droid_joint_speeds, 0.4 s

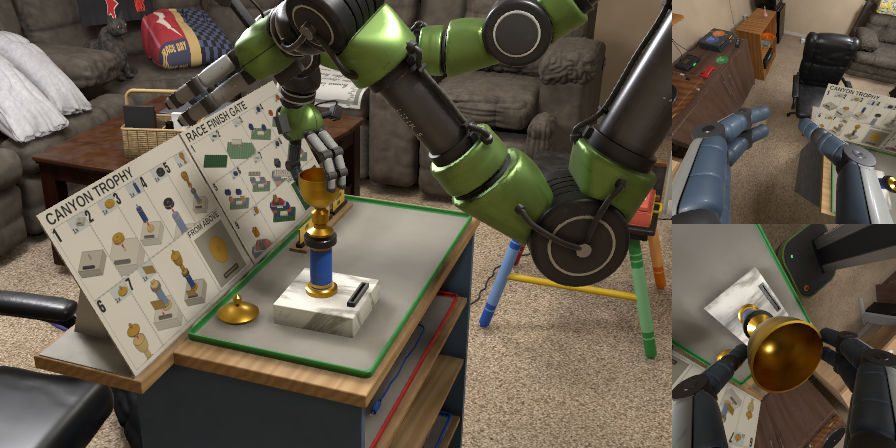R joints -7 45 43 -9 -76 -143, 687 -132 1051, -37 20 -90, -79 44 43, 76, tips 0 -48 146, 12 46 147, -12 46 147. L joints 20 17 123 48 -91 82, 649 321 1329, 81 14 -57, 17 -98 0, 32, tips 0 25 146, 12 -24 147, -12 -24 147. Torso joints 826. Base. Camera 132 1164 1614, 34 -84 -41, -93 -37 -1

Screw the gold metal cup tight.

[0.00, 0.00, -0.01, 0.00, 0.01, 0.00, 0.45, 0.000, 0.011, 0.000, 0.000, -0.011, 0.000, 0.000, -0.011, 0.000, 0.00, 0.00, 0.00, 0.00, 0.00, 0.00, 0.75, 0.000, 0.000, 0.000, 0.000, 0.000, 0.000, 0.000, 0.000, 0.000, 0.000, 0.000, 0.000, 0.000]
